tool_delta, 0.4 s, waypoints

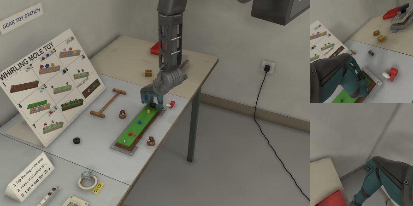R 95 662 1745, -20 95 -25, -13 23 96, 72, tips 15 -12 123, 16 105 124, 6 44 75, -10 40 66. L 0 839 1111, 1 100 2, 70 0 -71, 15, tips 21 -26 107, 18 -67 107, 6 -43 68, -10 -41 59. Base. Camera 862, 1 59 80, 100 -1 0

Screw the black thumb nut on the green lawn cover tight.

R500500500500500500499t500500500i500500500m500500500r500500500 L500501500500501419497t497497500i500501500m500500506r500501507 B500500500
